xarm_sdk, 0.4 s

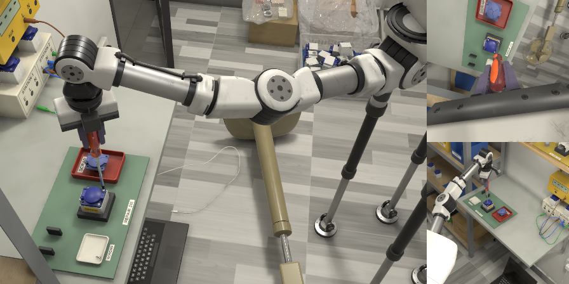R 937 -12 261, 6 -2 -100, -99 -10 -6, 22. Base. Camera 883 662 1066, -18 -59 -79, -96 29 0
arm.set_servo_cartesian([936.7, -12.3, 260.5, -176.8, -1.5, -84.6])
arm.set_gripper_position(172)
base.move(0.0, 0.0, 0.0)

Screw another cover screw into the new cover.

arm.set_servo_cartesian([938.1, -12.2, 257.4, -176.8, -1.5, -84.6])
arm.set_gripper_position(3)
